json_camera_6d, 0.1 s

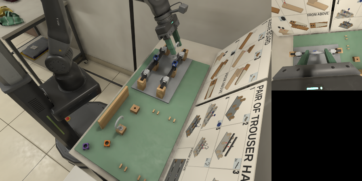R 171 -183 687, 47 73 50, -51 69 -52, 53. Base. Camera 630, -5 -62 -78
{"arm": {"position": [0.171, -0.183, 0.687], "rotation": [0.725, 0.013, -0.689, -0.507, 0.686, -0.522], "gripper": 0.053}, "base": [0.000, 0.000, 0.000]}

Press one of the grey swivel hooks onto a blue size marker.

{"arm": {"position": [0.181, -0.183, 0.702], "rotation": [0.724, 0.011, -0.689, -0.505, 0.689, -0.519], "gripper": 0.043}, "base": [0.000, 0.000, 0.000]}
